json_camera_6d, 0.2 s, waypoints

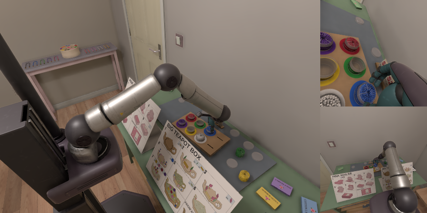R 303 121 1010, 7 78 62, 14 -63 77, 41, tips 15 18 124, 24 74 125, 7 73 125, -10 42 56, -22 41 51. Base. Camera 816, -7 -78 -62
{"arm": {"position": [0.303, 0.121, 1.010], "rotation": [-0.988, -0.036, 0.153, 0.141, -0.627, 0.766], "gripper": 0.041, "thumb": [0.015, 0.018, 0.124], "index": [0.024, 0.074, 0.125], "middle": [0.007, 0.073, 0.125], "ring": [-0.010, 0.042, 0.056], "little": [-0.022, 0.041, 0.051]}, "base": [0.000, 0.000, 0.000]}

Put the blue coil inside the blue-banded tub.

{"arm": {"position": [0.303, 0.121, 1.010], "rotation": [-0.988, -0.036, 0.152, 0.141, -0.627, 0.766], "gripper": 0.052, "thumb": [0.015, 0.013, 0.124], "index": [0.024, 0.080, 0.126], "middle": [0.007, 0.080, 0.125], "ring": [-0.010, 0.042, 0.060], "little": [-0.022, 0.041, 0.054]}, "base": [0.000, 0.000, 0.000]}
